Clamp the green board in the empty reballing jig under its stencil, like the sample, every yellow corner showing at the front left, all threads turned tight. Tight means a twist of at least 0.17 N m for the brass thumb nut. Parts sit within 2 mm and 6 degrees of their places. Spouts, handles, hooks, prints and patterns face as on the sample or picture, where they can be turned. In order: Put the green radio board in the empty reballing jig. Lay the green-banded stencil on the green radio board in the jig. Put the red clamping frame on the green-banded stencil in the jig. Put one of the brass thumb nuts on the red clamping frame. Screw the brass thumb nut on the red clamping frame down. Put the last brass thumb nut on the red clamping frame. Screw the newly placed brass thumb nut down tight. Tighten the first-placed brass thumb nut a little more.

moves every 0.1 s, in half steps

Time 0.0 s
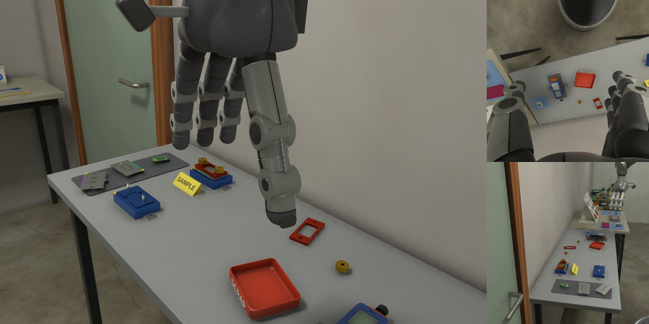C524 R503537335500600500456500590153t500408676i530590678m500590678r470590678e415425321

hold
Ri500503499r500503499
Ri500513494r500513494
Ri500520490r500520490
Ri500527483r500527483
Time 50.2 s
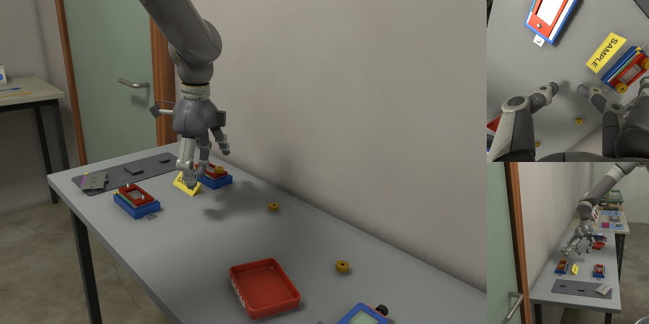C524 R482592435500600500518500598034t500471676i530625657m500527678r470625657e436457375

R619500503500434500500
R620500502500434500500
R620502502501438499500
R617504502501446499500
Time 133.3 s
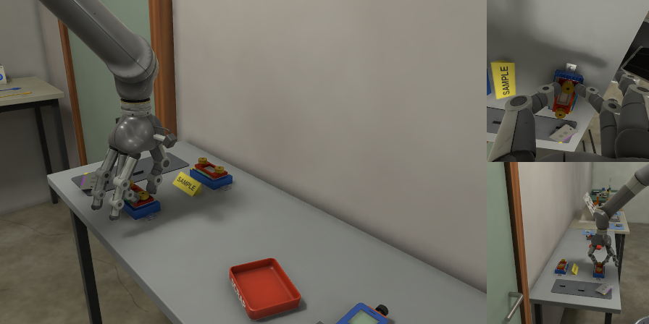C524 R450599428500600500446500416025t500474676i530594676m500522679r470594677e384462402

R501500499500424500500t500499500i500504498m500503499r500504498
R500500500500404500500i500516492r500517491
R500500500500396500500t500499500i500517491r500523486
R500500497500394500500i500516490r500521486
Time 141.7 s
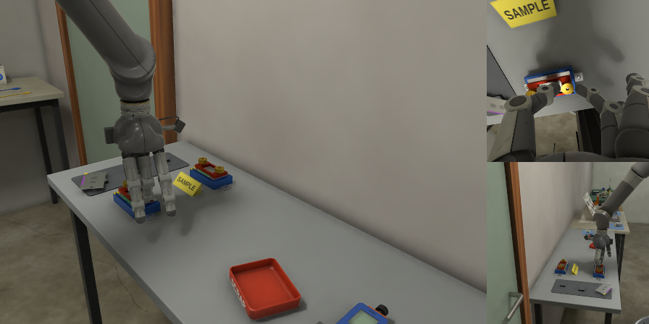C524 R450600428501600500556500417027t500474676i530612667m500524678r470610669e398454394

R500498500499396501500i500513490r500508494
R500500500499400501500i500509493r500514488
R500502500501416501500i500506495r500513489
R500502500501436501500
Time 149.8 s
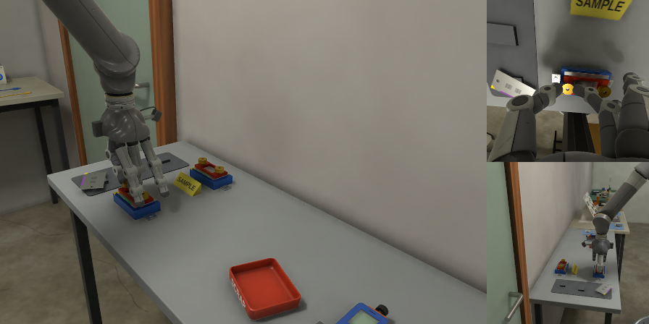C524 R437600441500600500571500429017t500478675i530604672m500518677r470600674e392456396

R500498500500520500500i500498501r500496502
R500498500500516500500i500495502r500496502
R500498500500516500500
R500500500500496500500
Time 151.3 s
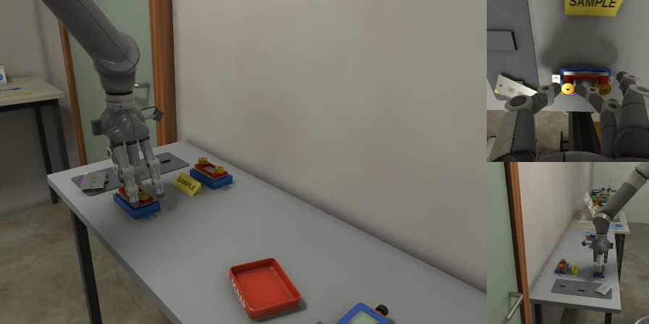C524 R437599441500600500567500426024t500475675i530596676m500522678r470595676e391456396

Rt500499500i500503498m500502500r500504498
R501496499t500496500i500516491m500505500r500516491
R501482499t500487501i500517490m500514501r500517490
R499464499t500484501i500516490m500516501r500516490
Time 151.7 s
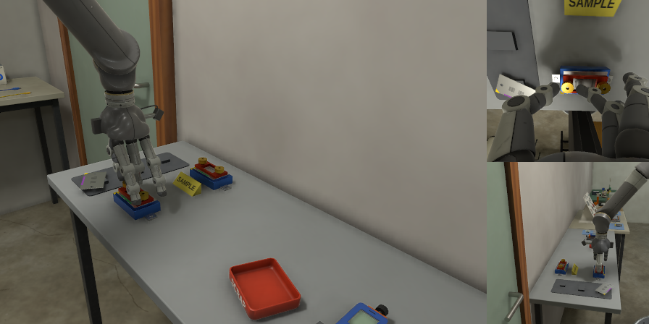C524 R438598441500600500567500426035t500470675i530608669m500528678r470608670e391455396

R496440496i500514490m500512500r500515489
R493422493i500511491r500511491
R484416485i500508494r500507494
R478420479r500504496
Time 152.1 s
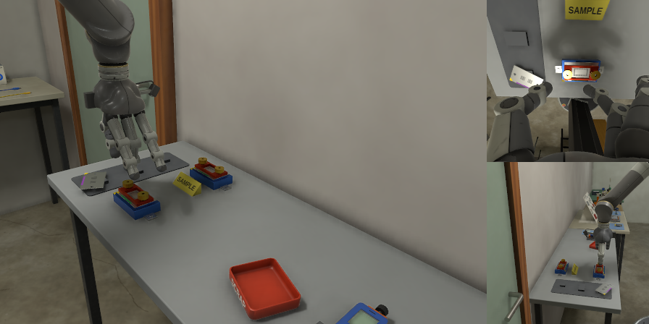C524 R436582439500600500567500426059t500458676i530622659m500540678r470622659e386445387

R478438479
R483458483
R491480492
R499494499
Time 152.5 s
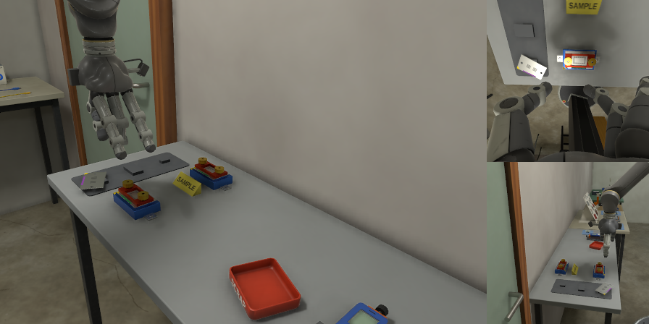C524 R432572436500600500567500426059t500458676i530624657m500540678r470624657e383438379

R500500500
hold
hold
hold
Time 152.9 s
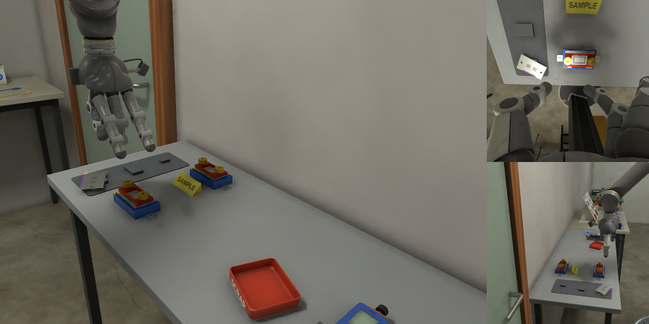C524 R432572436500600500567500426059t500458676i530624657m500540678r470624657e383439379

hold
hold
hold
hold
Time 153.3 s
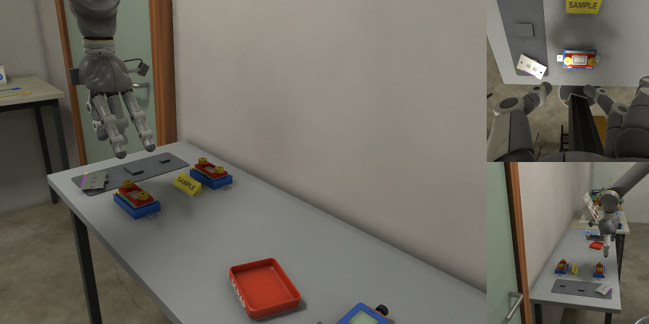C524 R432572436500600500567500426059t500458676i530624657m500540678r470624657e383439379

done
